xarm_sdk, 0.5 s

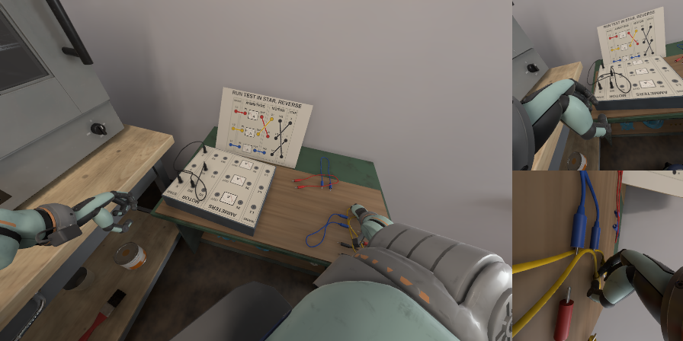R 125 -624 13, -22 -61 -76, 94 -35 0, 1, tips 15 31 90, 15 51 92, 5 37 58. L 430 48 225, -20 -43 -88, -91 42 0, 11, tips 14 -22 90, 14 -57 92, 6 -36 62. Base. Head -36 41. Camera 140 -49 613, 50 -44 -75, -57 -81 9
right.set_servo_cartesian([124.9, -623.9, 13.4, -179.9, 40.3, 69.9])
right.set_gripper_position(7)
right.move_thumb(14.6, 30.9, 89.8)
right.move_index(14.8, 51.4, 91.5)
right.move_middle(5.4, 36.8, 57.8)
left.set_servo_cartesian([430.3, 47.6, 224.6, 179.9, -28.2, -115.1])
left.set_gripper_position(121)
left.move_thumb(14.1, -22.5, 90.3)
left.move_index(14.3, -56.5, 91.5)
left.move_middle(5.5, -36.5, 62.5)
base.move(0.0, 0.0, 0.0)
head.move(-35.5, 41.2)

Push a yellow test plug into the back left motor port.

right.set_servo_cartesian([130.9, -614.7, 59.4, -179.6, 35.7, 71.9])
right.set_gripper_position(4)
right.move_thumb(15.4, 38.3, 85.5)
right.move_index(17.0, 41.5, 87.7)
right.move_middle(5.4, 36.8, 54.5)
left.set_servo_cartesian([430.1, 46.8, 224.7, 179.8, -28.2, -115.0])
left.set_gripper_position(119)
left.move_thumb(14.5, -22.1, 90.0)
left.move_index(13.9, -56.4, 91.5)
left.move_middle(5.5, -36.5, 62.6)
head.move(-35.5, 41.1)
